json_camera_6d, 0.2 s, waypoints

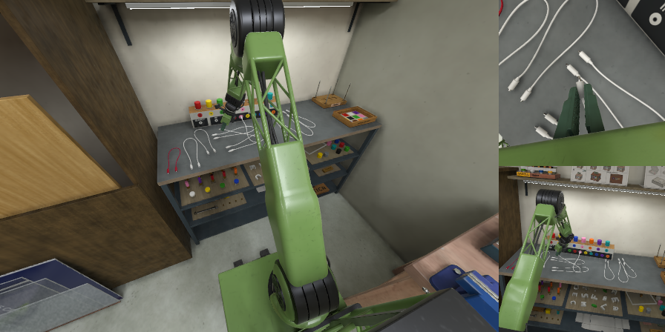R -173 -229 1059, -41 58 70, 16 -71 68, 10. Base. Camera 648, 0 -71 -71
{"arm": {"position": [-0.173, -0.229, 1.059], "rotation": [-0.898, -0.392, -0.198, 0.160, -0.711, 0.685], "gripper": 0.010}, "base": [0.000, 0.000, 0.000]}

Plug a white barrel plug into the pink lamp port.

{"arm": {"position": [-0.147, -0.256, 1.076], "rotation": [-0.854, -0.520, -0.006, 0.393, -0.654, 0.646], "gripper": 0.000}, "base": [0.000, 0.000, 0.000]}
